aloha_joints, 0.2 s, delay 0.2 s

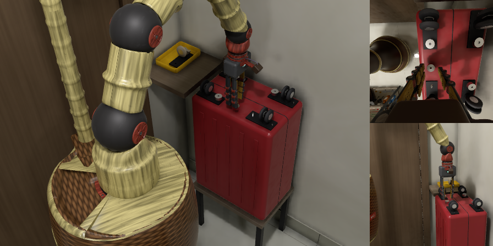R joints -33 27 38 83 1 32 -85, 519 315 53, 0 0 -100, 89 45 0, 39. Torso joints 274. Camera -135 -844 1206, 26 67 -69, 91 -41 -5
[-0.569, 0.472, 0.657, 1.456, 0.009, 0.550, -1.482, 0.30, 0.274]

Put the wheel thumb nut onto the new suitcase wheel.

[-0.569, 0.513, 0.673, 1.437, 0.006, 0.513, -1.629, 0.00, 0.274]
